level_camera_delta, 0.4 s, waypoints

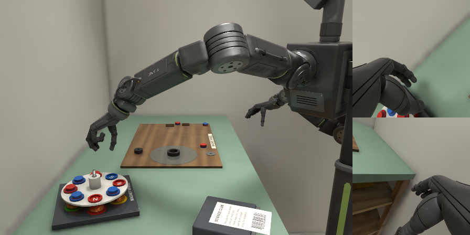R 387 417 1405, -35 93 -3, -58 -20 79, 81, tips 13 -10 103, 18 89 104, 3 90 105, -11 90 102, -24 88 86. L -222 328 835, -2 100 -2, 100 2 -7, 34, tips 12 -16 105, 20 -62 106, 5 -63 105, -8 -34 55, -18 -33 50. Base. Camera 430, 0 27 96, 100 1 0

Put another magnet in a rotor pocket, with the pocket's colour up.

R500500500500500500500 L570510658501543498499t500499500i500500500m500501500r500500500l501500500 B500500500
